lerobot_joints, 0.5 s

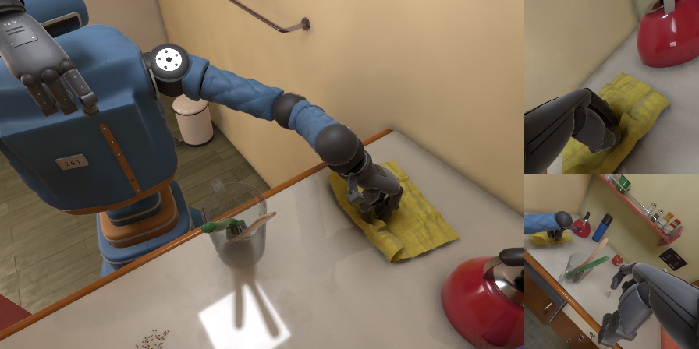R joints 146 6 -75 88 -80 94 -112, 409 80 315, 0 0 -100, 94 35 0, 28, tips 17 16 108, 27 77 109, 6 44 75, -13 40 66. L joints 70 54 -33 85 28 -113 80, 594 549 17, 5 -4 -100, -18 -98 3, 11, tips 17 -34 123, 25 -61 125, 6 -63 124, -14 -61 122. Torso joints 231. Camera 897 199 602, -64 22 -74, 38 92 -5
{"right_j1.pos": 146.0, "right_j2.pos": 5.5, "right_j3.pos": -74.6, "right_j4.pos": 87.7, "right_j5.pos": -80.1, "right_j6.pos": 94.5, "right_j7.pos": -111.7, "right_grip.pos": 29, "right_thumb_x.pos": 17.4, "right_thumb_y.pos": 15.6, "right_thumb_z.pos": 107.9, "right_index_x.pos": 26.7, "right_index_y.pos": 76.9, "right_index_z.pos": 108.5, "right_middle_x.pos": 5.6, "right_middle_y.pos": 44.0, "right_middle_z.pos": 74.6, "right_ring_x.pos": -13.1, "right_ring_y.pos": 40.0, "right_ring_z.pos": 66.3, "left_j1.pos": 70.0, "left_j2.pos": 54.2, "left_j3.pos": -32.9, "left_j4.pos": 84.7, "left_j5.pos": 28.0, "left_j6.pos": -112.5, "left_j7.pos": 79.8, "left_grip.pos": 12, "left_thumb_x.pos": 17.5, "left_thumb_y.pos": -34.5, "left_thumb_z.pos": 122.9, "left_index_x.pos": 24.8, "left_index_y.pos": -61.4, "left_index_z.pos": 124.5, "left_middle_x.pos": 5.6, "left_middle_y.pos": -63.3, "left_middle_z.pos": 124.2, "left_ring_x.pos": -13.8, "left_ring_y.pos": -61.2, "left_ring_z.pos": 121.8, "t1.pos": 231.3}

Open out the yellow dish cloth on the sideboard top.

{"right_j1.pos": 146.0, "right_j2.pos": 5.5, "right_j3.pos": -74.6, "right_j4.pos": 87.6, "right_j5.pos": -80.1, "right_j6.pos": 94.5, "right_j7.pos": -111.7, "right_grip.pos": 30, "right_thumb_x.pos": 17.4, "right_thumb_y.pos": 15.7, "right_thumb_z.pos": 107.9, "right_index_x.pos": 26.6, "right_index_y.pos": 77.2, "right_index_z.pos": 108.6, "right_middle_x.pos": 5.6, "right_middle_y.pos": 43.7, "right_middle_z.pos": 74.2, "right_ring_x.pos": -13.4, "right_ring_y.pos": 40.7, "right_ring_z.pos": 65.6, "left_j1.pos": 69.0, "left_j2.pos": 53.9, "left_j3.pos": -33.2, "left_j4.pos": 87.6, "left_j5.pos": 27.1, "left_j6.pos": -113.8, "left_j7.pos": 81.8, "left_grip.pos": 100, "left_thumb_x.pos": 17.5, "left_thumb_y.pos": 15.8, "left_thumb_z.pos": 121.2, "left_index_x.pos": 29.5, "left_index_y.pos": -107.3, "left_index_z.pos": 122.9, "left_middle_x.pos": 5.6, "left_middle_y.pos": -117.3, "left_middle_z.pos": 121.3, "left_ring_x.pos": -18.1, "left_ring_y.pos": -106.5, "left_ring_z.pos": 120.6, "t1.pos": 231.2}
